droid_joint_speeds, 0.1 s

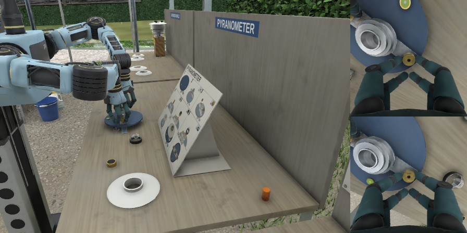R joints 82 26 -96 113 -102 83 -37, 375 -26 54, 2 2 -100, 57 -82 -1, 24, tips 19 -20 130, 19 20 131, -19 8 128, -19 -8 127. L joints 107 37 -122 114 -84 64 -161, 407 123 53, -2 -3 -100, -61 79 -1, 24, tips 19 20 131, 19 -20 131, -19 -8 128, -19 9 127. Torso joints 721. Base. Camera 436 -1040 498, 16 90 -41, 98 -19 -3

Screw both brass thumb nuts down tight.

[-0.02, 0.38, -0.02, 0.07, 0.10, -0.51, -2.22, 0.75, 0.000, 0.000, 0.000, 0.000, 0.000, 0.000, 0.000, 0.023, 0.006, 0.000, -0.023, 0.006, 0.15, 0.34, -0.24, 0.32, -0.09, -0.45, 1.99, 0.72, 0.000, 0.000, 0.000, 0.000, 0.010, 0.000, 0.000, 0.000, 0.000, 0.000, 0.000, 0.000, 0.000, 0.000, 0.000, 0.00]
